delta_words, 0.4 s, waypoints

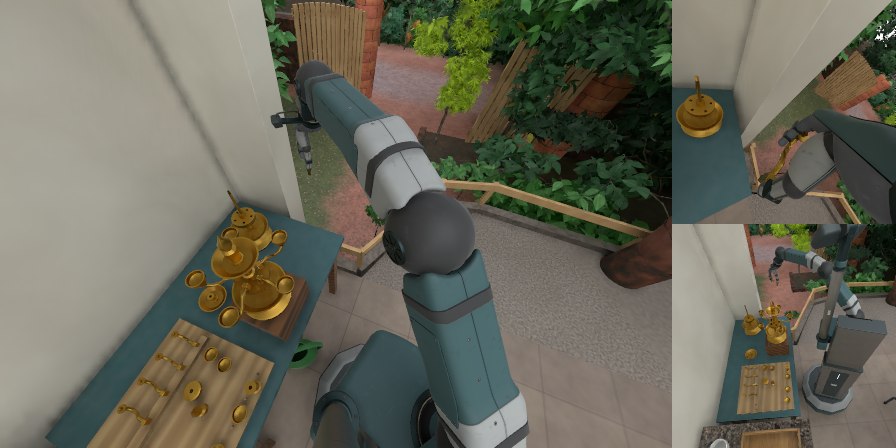R -87 432 518, 0 97 -22, -29 21 93, 70, tips 16 6 125, 21 79 126, 4 105 124. Base. Head 40 56. Camera 895, 0 83 56, 100 0 0

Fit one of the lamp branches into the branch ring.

R left 2 tipaway 0 close 15t498518499m501487502 B570505586 E498500
